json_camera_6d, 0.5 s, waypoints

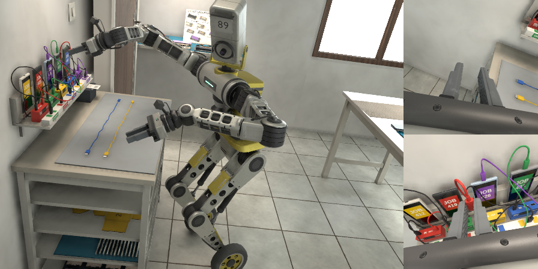R -523 -337 1447, -95 25 21, 8 -44 89, 11. L -241 8 1204, -93 36 -5, -23 -46 86, 26. Base. Camera 792, 13 -89 -45
{"right": {"position": [-0.523, -0.337, 1.447], "rotation": [-0.312, -0.862, -0.399, 0.081, -0.443, 0.893], "gripper": 0.011}, "left": {"position": [-0.241, 0.008, 1.204], "rotation": [-0.290, -0.808, -0.513, -0.225, -0.464, 0.857], "gripper": 0.026}, "base": [0.000, 0.000, 0.000]}

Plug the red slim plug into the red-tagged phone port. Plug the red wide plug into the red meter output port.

{"right": {"position": [-0.523, -0.338, 1.449], "rotation": [-0.312, -0.863, -0.399, 0.079, -0.442, 0.894], "gripper": 0.000}, "left": {"position": [-0.243, 0.007, 1.205], "rotation": [-0.290, -0.808, -0.513, -0.226, -0.463, 0.857], "gripper": 0.026}, "base": [0.000, 0.000, 0.099]}
